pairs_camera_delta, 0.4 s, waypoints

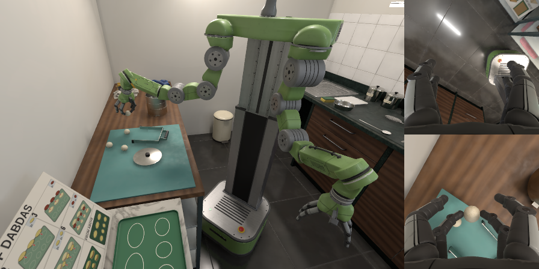R -499 -159 1282, -29 66 69, 66 -38 64, 85, tips 18 -51 146, 18 50 147, -18 24 148, -18 -24 148. L 419 321 680, -3 84 54, -79 -35 50, 126, tips 18 74 147, 18 -74 147, -18 -74 147, -18 74 147. Base. Camera 708, 3 -84 -54

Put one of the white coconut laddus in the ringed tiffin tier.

R: position x=+39 y=-91 z=+64 rotation rx=+0.3 ry=-2.6 rz=-1.7 grip=+1 thumb thumb_x=+0 thumb_y=-1 thumb_z=+0 index index_x=+0 index_y=+0 index_z=+0 middle middle_x=+0 middle_y=-2 middle_z=-1 ring ring_x=+0 ring_y=+2 ring_z=-1 | L: position x=+0 y=+0 z=+0 rotation rx=+0.0 ry=+0.0 rz=+0.0 | base forward=+0 left=+0 turn_left=+0.0
